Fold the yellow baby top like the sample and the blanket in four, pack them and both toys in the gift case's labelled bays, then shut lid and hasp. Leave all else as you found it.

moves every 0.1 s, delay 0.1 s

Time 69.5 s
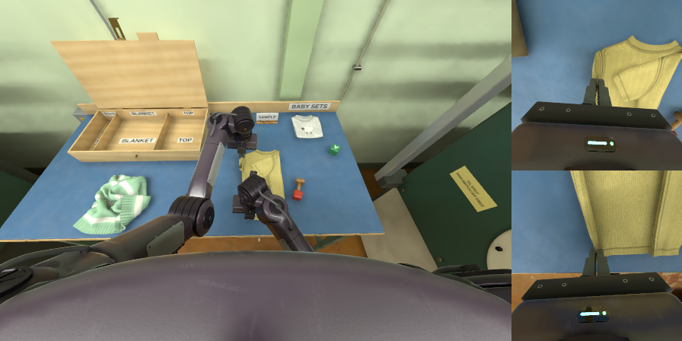C558 R491662300490599500599510501003e549626228 L485650362490599511600510501004e459607281 E500557

R508498499500500503500 L524497499503500502500
R507499499500500503500 L524499499503500502500
R506499499500500502500 L523501499503501502500
R506500499500500502500 L523503499503501502500
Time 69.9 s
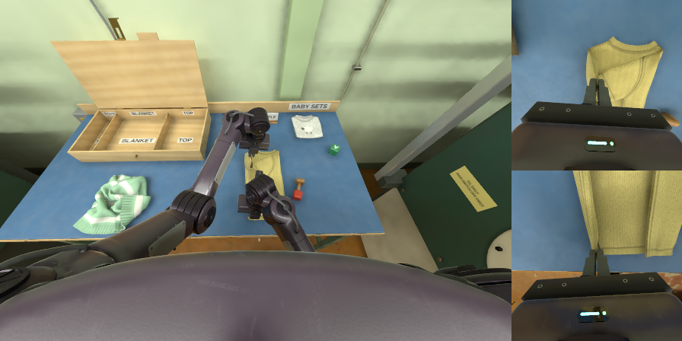C558 R495661300486599500599514501003e547625223 L496649362487598516599513500004e460605284 E500557

R506501500500500503500 L521506499502500501500
R506502499500500503500 L519507499502500501500
R505502499501500502500 L517508499503501502500
R504502499501501502500 L515510499503500502500
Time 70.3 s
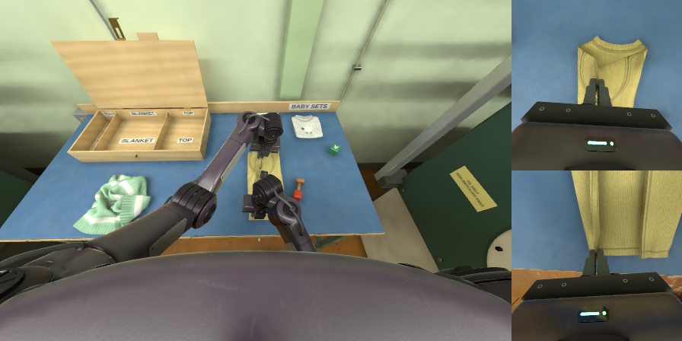C558 R497662300482598500598518501003e546624220 L505653362484597519599516500004e460602287 E500557

R503503499500500502500 L511511499502500501500
R502503499500500502500 L509511499502500501500
R502504499500500502500 L508512499502500501500
R502503499500500502500 L506511499502501501500
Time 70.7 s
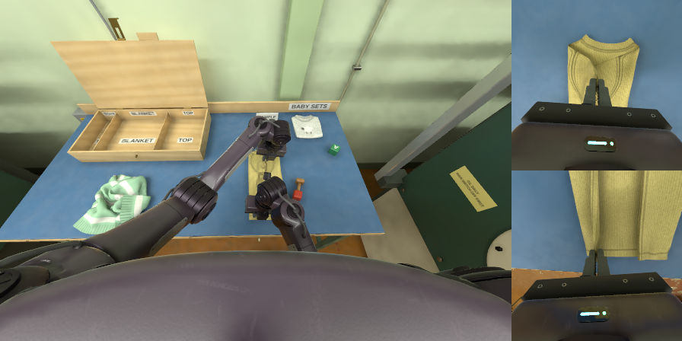C558 R499664300479598500598521501003e544623217 L509658362482596522598519501004e461599289 E500557

R501503499 L504510498502501501500
R500503499500500501500 L503510498502500501500
R500503499500500502500 L501509499502500501500
R500502499 L500508500502500501500
